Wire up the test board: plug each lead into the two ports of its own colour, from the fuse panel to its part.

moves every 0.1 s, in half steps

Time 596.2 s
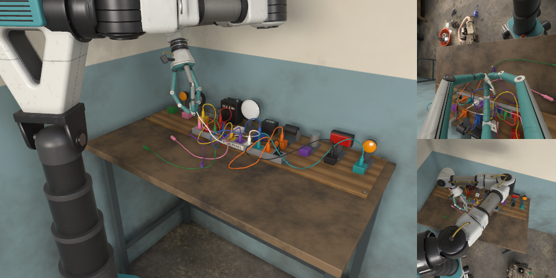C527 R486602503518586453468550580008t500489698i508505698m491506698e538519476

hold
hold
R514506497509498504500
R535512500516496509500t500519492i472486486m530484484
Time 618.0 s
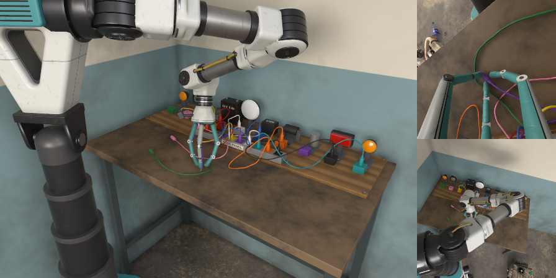C527 R493648492494595468515532593018t500484700i513507699m487507699e546532453

R498506495496500500500t500499500i496498500m504498500
R498508495493500501500i496498500m504498500
R498506495493500501500t500503499i498499499m502499499
Rt500509498i493496497m508496497
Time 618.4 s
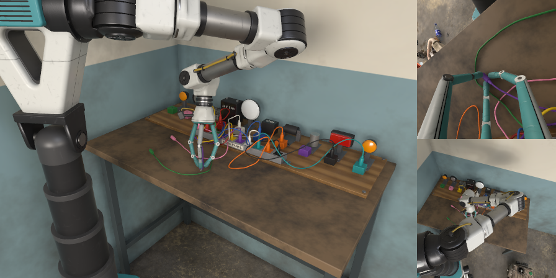C527 R493648491494594465515535592014t500484699i510506699m489506700e545532454

Rt500508498
R498500495m507495497
R499488497i493495497m508494497
R498468499t500507498i491494496m509493496
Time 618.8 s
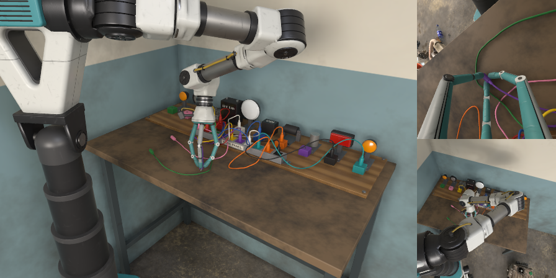C527 R493648491494593464515536592012t500487698i510506699m490507699e545532454

R498446504t500508498i490493496m511492495
R499432506t500509498i489494496m512493495
R498446504t500509497i488494495m513493495
R499466502t500510496i486493494m515492494
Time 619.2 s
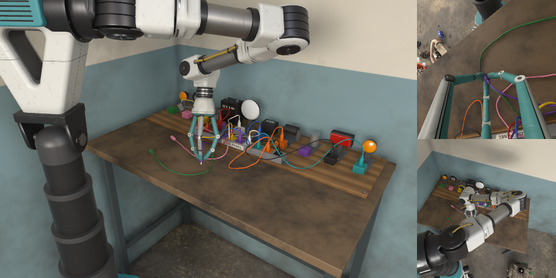C527 R494640492494593465515536592009t500488698i509505698m491505699e547529452

Rt500510496
hold
hold
hold
